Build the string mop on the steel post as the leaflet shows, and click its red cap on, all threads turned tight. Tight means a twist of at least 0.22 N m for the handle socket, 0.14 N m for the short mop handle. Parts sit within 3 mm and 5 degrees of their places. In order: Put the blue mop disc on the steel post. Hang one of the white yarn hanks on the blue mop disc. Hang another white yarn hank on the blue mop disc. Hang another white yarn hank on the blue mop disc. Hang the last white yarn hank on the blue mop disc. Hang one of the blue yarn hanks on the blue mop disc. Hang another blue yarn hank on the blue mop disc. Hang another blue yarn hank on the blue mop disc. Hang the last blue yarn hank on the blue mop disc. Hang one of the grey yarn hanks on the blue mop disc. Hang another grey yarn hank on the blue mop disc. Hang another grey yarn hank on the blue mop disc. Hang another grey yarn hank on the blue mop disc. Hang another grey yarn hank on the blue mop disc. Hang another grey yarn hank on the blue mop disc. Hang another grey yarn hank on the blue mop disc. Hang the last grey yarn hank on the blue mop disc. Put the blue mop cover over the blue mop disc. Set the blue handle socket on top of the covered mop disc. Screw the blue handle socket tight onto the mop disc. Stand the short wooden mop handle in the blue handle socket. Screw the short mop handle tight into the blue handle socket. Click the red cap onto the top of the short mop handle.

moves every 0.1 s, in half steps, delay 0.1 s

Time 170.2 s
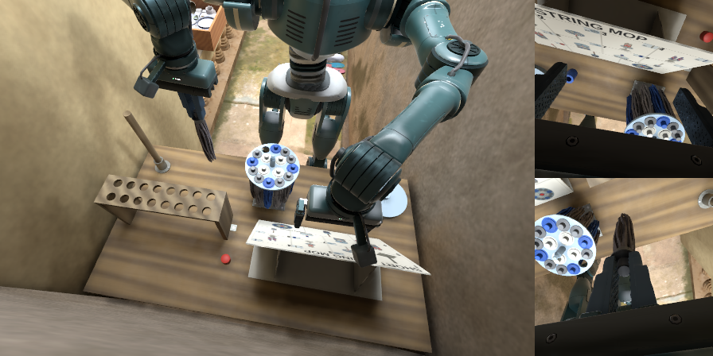C560 R462603347500600500403500524012e417552405 L532619288500600500401500514110e581571344

R601500542499482498500e534472468
R601500542501482497500e541468464
R594504539502484499500e545470462
R585514533502486499500
R564526526501490497500
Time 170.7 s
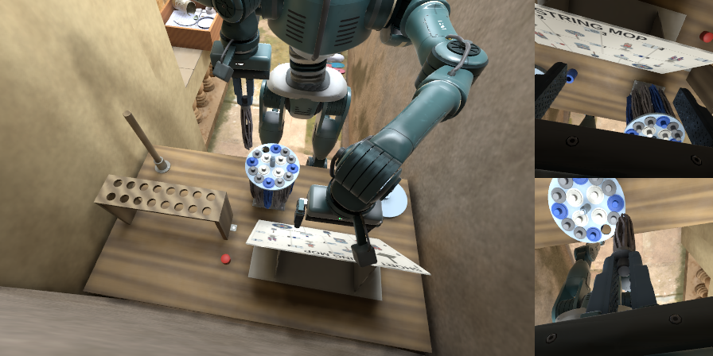C560 R491603358500600500400500506012e426545396 L532619288500600500401500514110e581571344

R536534515
R513530506499498498500
hold
R500504500
hold
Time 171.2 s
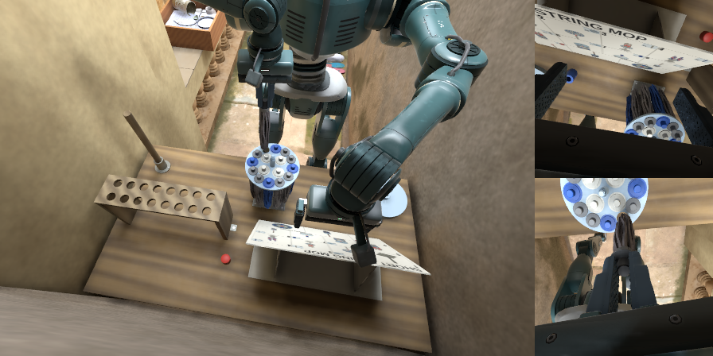C560 R500610362501600500400501501012e431545391 L532619288500600500401500514110e581571344

hold
R503518501
R506542501
R506568501e508518478
R501584502e508524476
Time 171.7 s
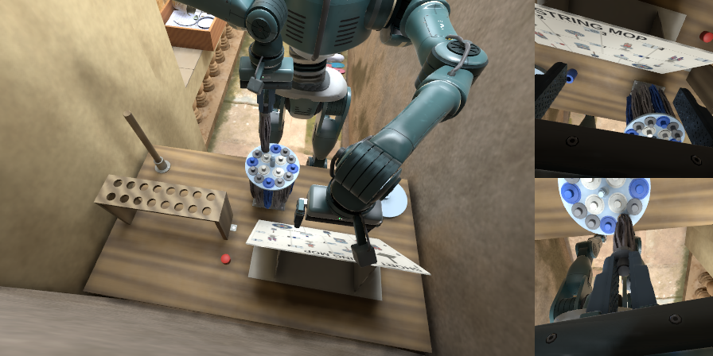C560 R501615362500600500400500501012e432546389 L532619288500600500401500514110e582571344

R498598501e509536470
R500608500500500500500e511546465
R500608500e513550465
R501602502e514550467
R501578502e513538475
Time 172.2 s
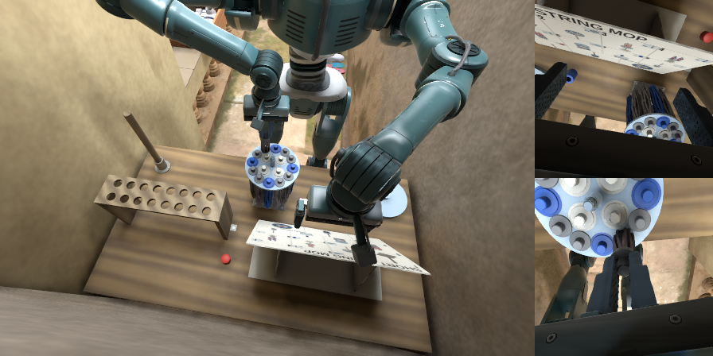C560 R501639362500600501400500501012e434556381 L532619288500600500401500514110e582571344

R500554500
R500528500
hold
hold
hold
R500508500
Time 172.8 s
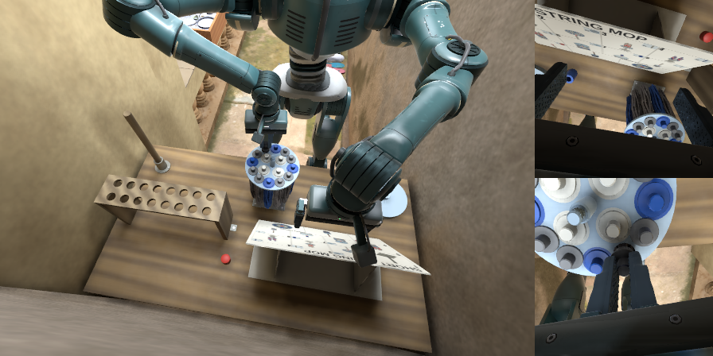C560 R501652362500600500400500501012e436562377 L532619288500600500401500514110e582571344

R498516501
R498522501
R500520500
R500514500
hold
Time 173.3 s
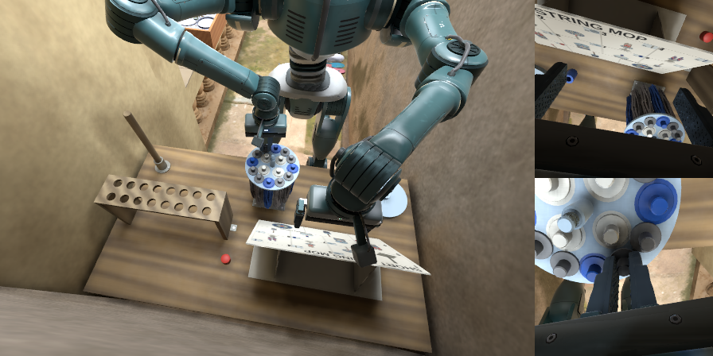C560 R501656362500600500400500501012e437565376 L532619288500600500401500514110e581571344

R500500500
hold
R500500500500500500510
R500500500500500500508
hold
hold
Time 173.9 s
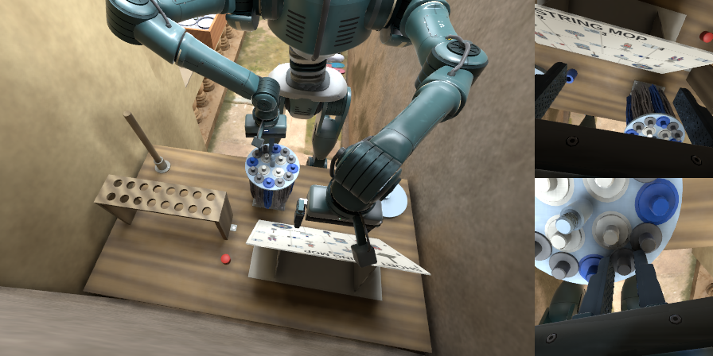C560 R501657362500600500400500501020e437565376 L532619288500600500401500514110e581571344

R500496500
R500482500
R501462502
R511440510
R522424516
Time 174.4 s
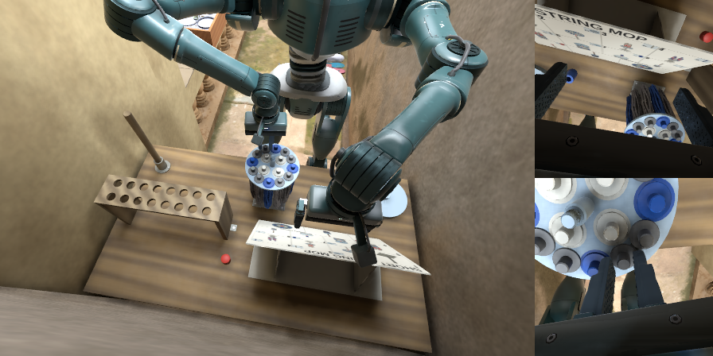C560 R501653363500600500400500501020e436563377 L532619288500600500401500514110e581571344

R534418528e517448508
R542418535
R544422536
R540430533
R531446526
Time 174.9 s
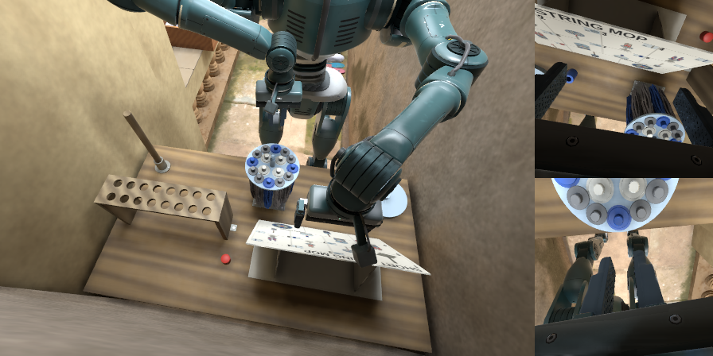C560 R510632370500600500400500501020e440551379 L532619288500600500401500514110e581571344

R521462518
R510482508
R504494502
hold
hold
B499499501
